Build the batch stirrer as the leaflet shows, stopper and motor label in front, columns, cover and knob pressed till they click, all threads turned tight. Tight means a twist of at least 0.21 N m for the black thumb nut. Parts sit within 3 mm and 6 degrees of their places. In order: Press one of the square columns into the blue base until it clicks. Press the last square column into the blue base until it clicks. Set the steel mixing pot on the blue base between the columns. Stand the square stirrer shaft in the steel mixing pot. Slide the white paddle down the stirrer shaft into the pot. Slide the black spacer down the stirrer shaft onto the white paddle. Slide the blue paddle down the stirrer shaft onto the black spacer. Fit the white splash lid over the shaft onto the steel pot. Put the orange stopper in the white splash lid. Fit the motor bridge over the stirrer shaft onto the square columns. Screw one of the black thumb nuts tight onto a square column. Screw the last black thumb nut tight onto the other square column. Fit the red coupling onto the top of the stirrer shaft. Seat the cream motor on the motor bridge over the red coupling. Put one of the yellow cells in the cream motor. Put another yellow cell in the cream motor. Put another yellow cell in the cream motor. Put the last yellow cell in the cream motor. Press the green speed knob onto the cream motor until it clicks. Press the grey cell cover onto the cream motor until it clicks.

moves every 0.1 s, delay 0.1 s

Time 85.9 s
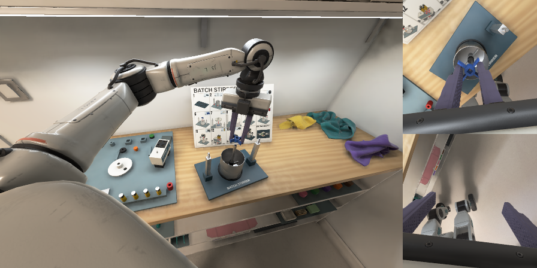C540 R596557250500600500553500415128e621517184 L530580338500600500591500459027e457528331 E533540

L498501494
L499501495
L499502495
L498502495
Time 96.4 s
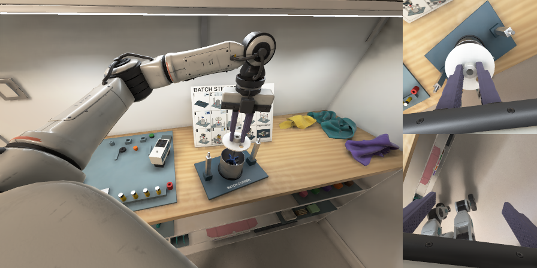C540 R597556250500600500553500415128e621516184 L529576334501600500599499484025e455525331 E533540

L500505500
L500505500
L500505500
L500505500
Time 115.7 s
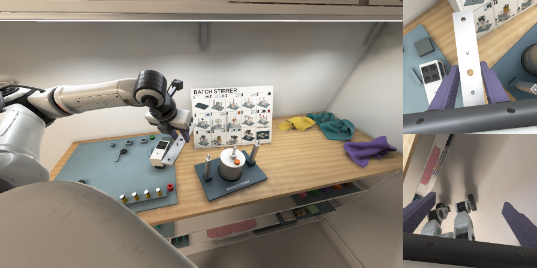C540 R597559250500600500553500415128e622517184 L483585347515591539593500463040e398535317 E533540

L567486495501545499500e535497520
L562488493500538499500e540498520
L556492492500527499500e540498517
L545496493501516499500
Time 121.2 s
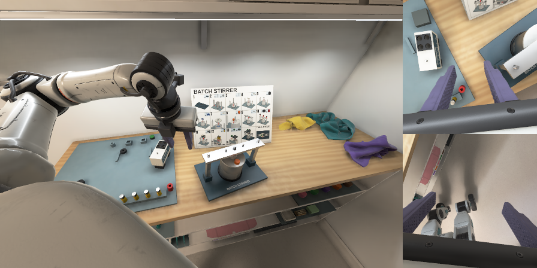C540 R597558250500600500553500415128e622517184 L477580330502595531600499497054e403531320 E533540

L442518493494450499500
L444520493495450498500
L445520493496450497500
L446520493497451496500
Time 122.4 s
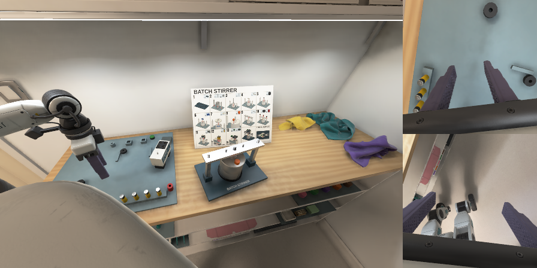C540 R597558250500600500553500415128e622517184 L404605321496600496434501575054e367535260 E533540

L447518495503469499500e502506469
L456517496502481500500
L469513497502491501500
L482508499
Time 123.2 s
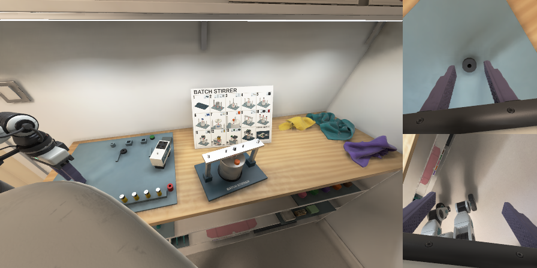C540 R597559250500600500553500415128e622517184 L377616318500600500405500531054e368538244 E533540

hold
L501507500500500500490
L501514500
L500516500
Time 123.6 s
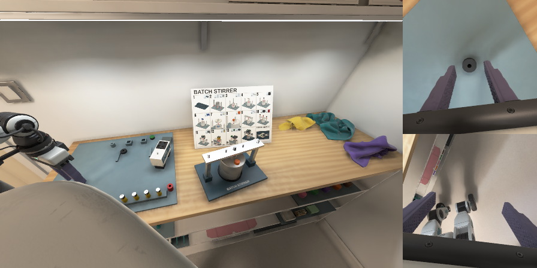C540 R597559250500600500553500415128e622517184 L377617318500600500405500531054e368538245 E533540

L500515499e500504500
L500509499e500504499
Le500501499
hold
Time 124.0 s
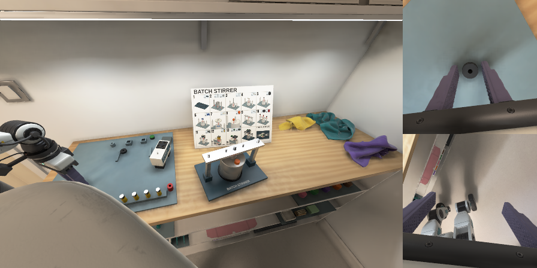C540 R596558250500600500553500415128e622517184 L377622318500600500405500531044e368538245 E533540

hold
hold
hold
L500500500500501500460
L500500500500501500460
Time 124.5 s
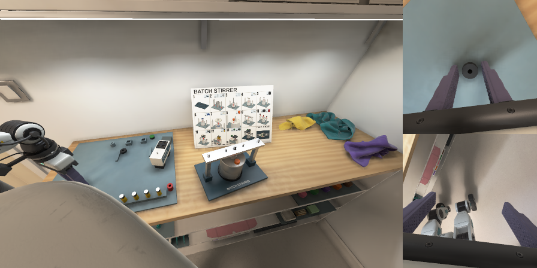C540 R597558250500600500553500415128e622517184 L377622318500600500405500531044e368538245 E533540

L500500500500500500460
L500500500500499500460
L500500500500500500490
L500500500500500500490
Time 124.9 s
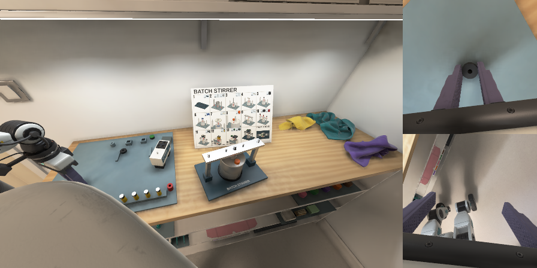C540 R597558250500600500553500415128e622517184 L377622318500600500405500531029e368538245 E533540

L501495500500500500490
L502487501
L512480502e500499502
L528477504e499498507
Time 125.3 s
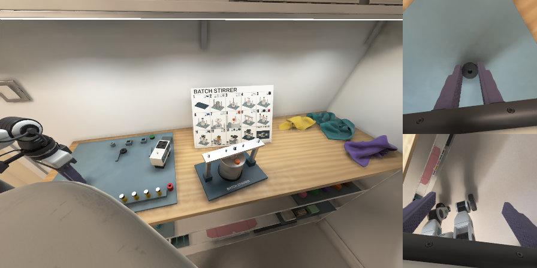C540 R597558250500600500553500415128e622517184 L378618318500600500405500532029e368537245 E533540

L543477508499499500500e498497518
L554478510499498500500e498498529
L560479511500495499500e499501534
L562481511500490499500e501500542
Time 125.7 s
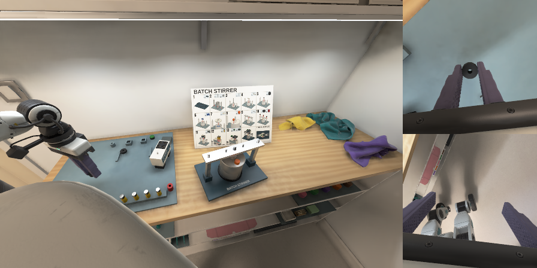C540 R597558250500600500553500415128e622517184 L399608322499600500404499529029e367537252 E533540

L561482512500484499500e505498550
L562483511499479499500e510500556
L562484512500477499500
L562485512500476500500
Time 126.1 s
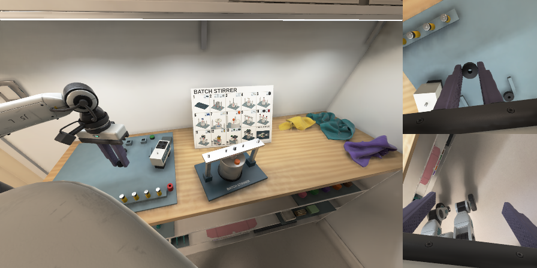C540 R597558250500600500553500415128e622517184 L426600327500600500400500503029e370537274 E533540

L563485512500475500500
L563485512500475499500
L563485512500475499500
L563486512501476499500
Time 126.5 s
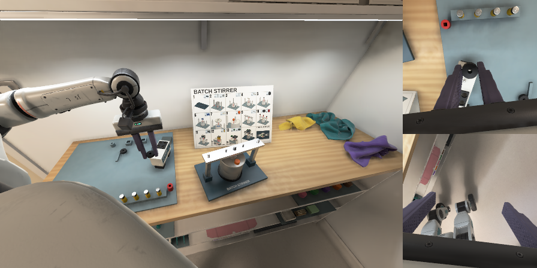C540 R597558250500600500553500415128e622517184 L454593332499600499406499466029e383535302 E533540

L563486511501476500500e551491544
L563486511500476499500e556489538
L563487511500476499500e557488531
L563487511501476499500
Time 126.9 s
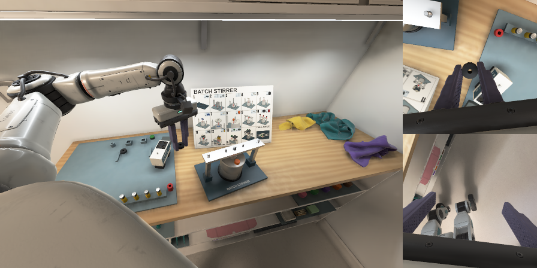C540 R597558250500600500553500415128e622517184 L482587338499600499424499435029e406531322 E533540

L564487510501476499500
L564488508501476499500
L564488507501476500500
L564489507501475500500
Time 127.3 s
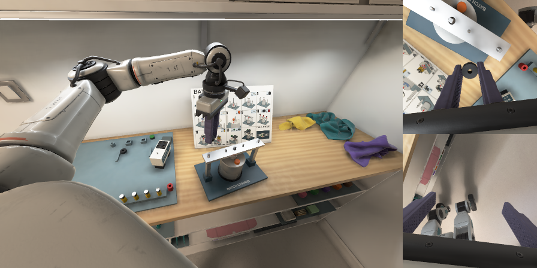C540 R597558250500600500553500415128e622517184 L510581342499600499453499412029e434526331 E533540

L564491506501476499500
L565493505501479499500
L562496504501483499500
L557500503501489499500
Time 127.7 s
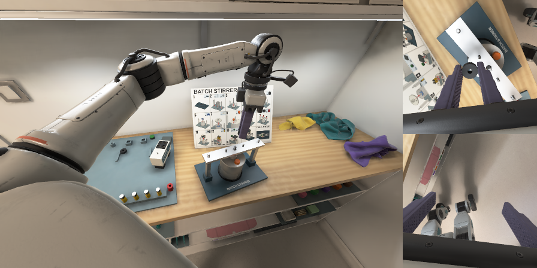C540 R597558250500600500553500415128e622517184 L539577343498600498486498401029e464522329 E533540

L545504502502494498500
L530508500
L516508501501500499500
hold
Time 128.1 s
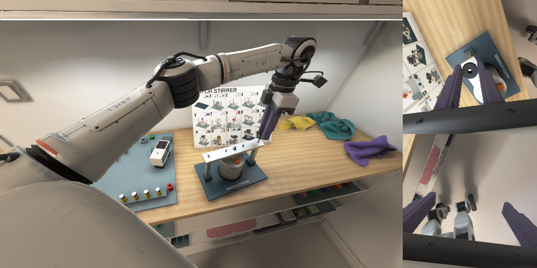C540 R597558250500600500553500415128e622517184 L557579343499600500494500400029e486522320 E533540

L501502501
hold
hold
L499500501
L497501500
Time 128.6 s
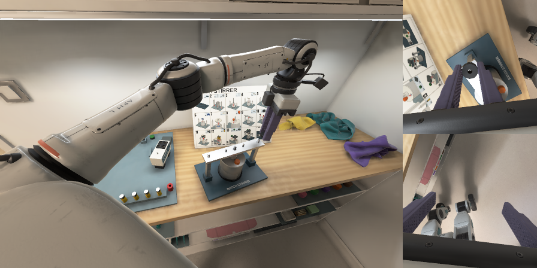C540 R597558250500600500553500415128e622517184 L557580344500600500494500400029e487523319 E533540

L495502500
L494502500
L495502500
L495502500
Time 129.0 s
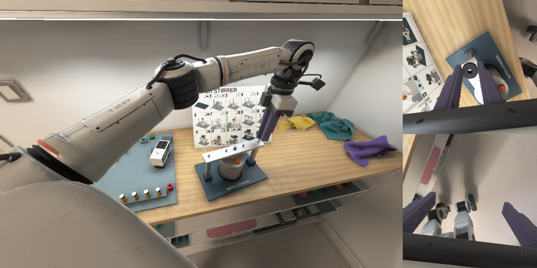C540 R597558250500600500553500415128e622517184 L555580344500600500493500400029e485523321 E533540

L495502499
L497503500
L499505500
L500505500
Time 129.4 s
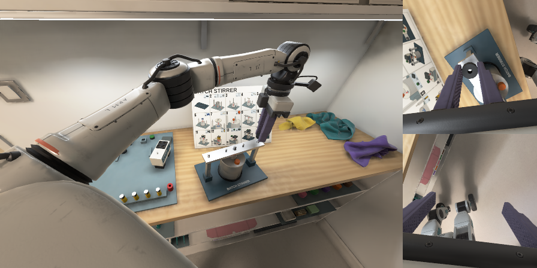C540 R597558250500600500553500415128e622517184 L554582344500600500493500400029e482524322 E533540

L500505500
L500505500
L500505500
L500505500
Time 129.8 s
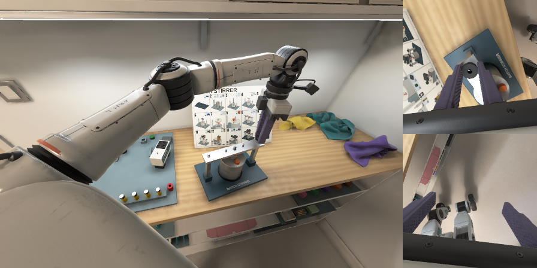C540 R597558250500600500553500415128e622517184 L554584344500600500493500400029e482525322 E533540

L500505500
L500503500
hold
hold
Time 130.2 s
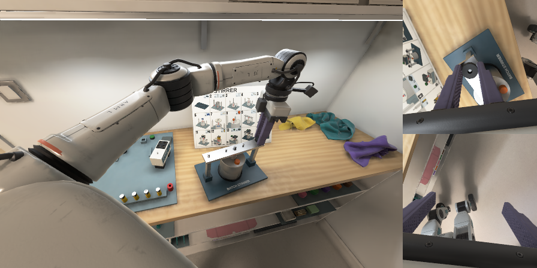C540 R597558250500600500553500415128e622517184 L554585344500600500493500400029e482526323 E533540

L500502500500524500500
L500502500500549500500
L500502501500558500500
L500502501500559500500
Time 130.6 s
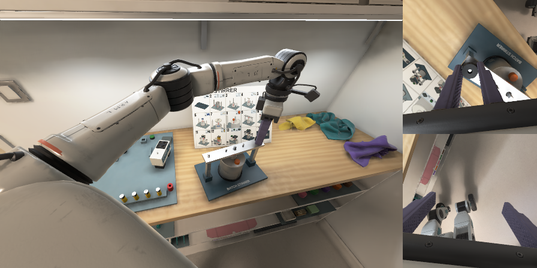C540 R597558250500600500553500415128e622517184 L554585343500600500449500414029e482526323 E533540

L500502501500558500500
L500502501500558500500
L500503501500559500500
L500503501500559500500
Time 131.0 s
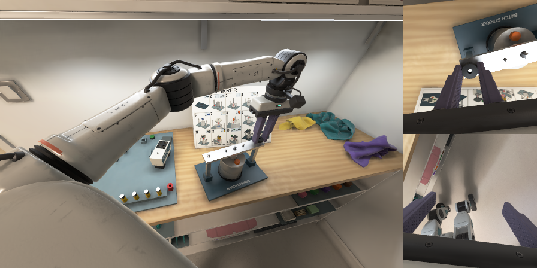C540 R597558250500600500553500415128e622517184 L554585343499600500401499486029e482526323 E533540

L500503501500558500500
L500503501500558500500
L500503501500559500500
L500503501499559500500
